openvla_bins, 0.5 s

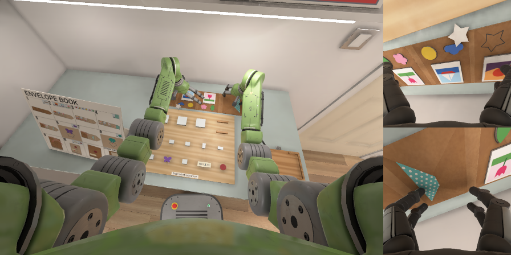R 244 -176 858, -2 5 100, -89 -46 0, 86, tips 19 -51 147, 18 51 146, -18 51 146, -18 -51 147. L -35 -179 862, 22 29 93, -89 -32 31, 126, tips 19 100 128, 18 -102 129, -18 -102 129, -18 102 129. Base. Head 0 60. Camera 691, 0 -50 -87

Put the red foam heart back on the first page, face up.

128 128 128 128 128 128 179 128 128 128 128 128 128 128 128 128 128 128 128 125 122 115 128 128 128 255 128 128 128 128 128 128 128 128 128 128 128 128 128 128 128 128 128
